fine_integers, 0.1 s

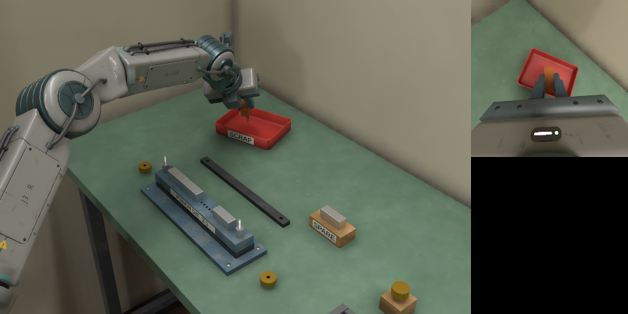R 869 116 89, 63 9 -77, 41 -88 24, 17. Camera -74 -520 730, 67 47 -57, 56 -82 -2
86924,11612,8915,27796,7465,10299,1735

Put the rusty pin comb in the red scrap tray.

87541,11621,8101,27794,7472,10295,73
